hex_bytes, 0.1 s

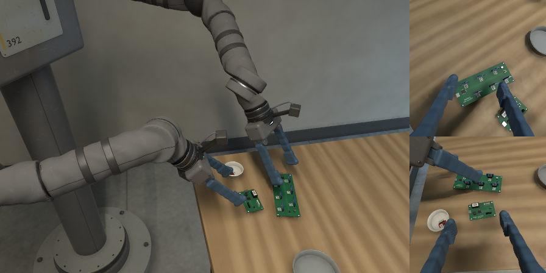R 69 602 550, 65 74 17, 25 1 -97, 84. L 212 604 608, 44 84 -31, -59 1 -81, 76. Camera 1435, 0 63 78, 100 0 0

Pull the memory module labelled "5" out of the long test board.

8008008008008008005378027F580877B7F68C5622
